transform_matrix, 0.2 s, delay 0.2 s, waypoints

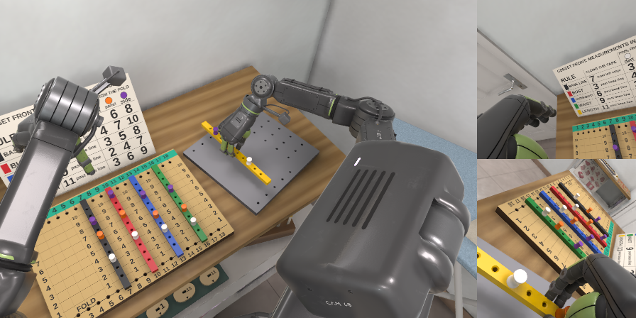R 425 -408 99, 5 -4 -100, 27 96 -2, 13, tips 15 32 124, 24 60 125, 7 60 126, -10 42 56, -22 42 51. L 556 3 429, 0 0 -100, -100 0 0, 96, tips 15 12 123, 21 -106 124, 4 -106 125, -13 -107 122, -28 -104 102. Base. Camera 107 201 988, 26 -53 -81, -85 -52 7
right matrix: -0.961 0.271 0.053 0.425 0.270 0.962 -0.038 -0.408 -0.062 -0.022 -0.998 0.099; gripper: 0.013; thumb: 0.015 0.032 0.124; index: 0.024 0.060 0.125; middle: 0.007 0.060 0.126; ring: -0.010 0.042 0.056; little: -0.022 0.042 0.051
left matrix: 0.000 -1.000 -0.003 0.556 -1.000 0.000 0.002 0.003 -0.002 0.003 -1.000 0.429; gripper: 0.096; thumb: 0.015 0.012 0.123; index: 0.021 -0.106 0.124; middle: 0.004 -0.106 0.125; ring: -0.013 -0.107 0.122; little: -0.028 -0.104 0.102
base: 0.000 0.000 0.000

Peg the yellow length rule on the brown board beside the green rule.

right matrix: -0.959 0.279 0.055 0.451 0.278 0.960 -0.033 -0.307 -0.062 -0.016 -0.998 0.100; gripper: 0.001; thumb: 0.017 0.050 0.119; index: 0.022 0.051 0.122; middle: 0.006 0.050 0.122; ring: -0.010 0.041 0.057
left matrix: 0.000 -1.000 -0.001 0.555 -1.000 0.000 0.001 0.003 -0.001 0.001 -1.000 0.430
base: 0.000 -0.001 -0.001
